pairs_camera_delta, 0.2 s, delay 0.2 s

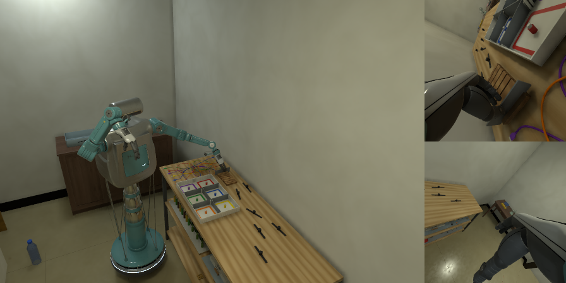R -424 59 1531, -3 89 46, 73 33 -60, 96, tips 15 -12 123, 21 106 124, 4 106 125. L 89 231 2495, 28 77 57, -45 -42 79, 12, tips 15 -33 125, 21 -60 125, 4 -60 125. Base. Camera 1406, 3 -89 -46

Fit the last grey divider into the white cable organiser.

R: position x=+0 y=+0 z=+0 | L: position x=+0 y=+6 z=+3 grip=-1 thumb thumb_x=+0 thumb_y=+0 thumb_z=+0 index index_x=+0 index_y=+1 index_z=+0 middle middle_x=+0 middle_y=-1 middle_z=+0 | base forward=+0 left=+0 turn_left=+0.0
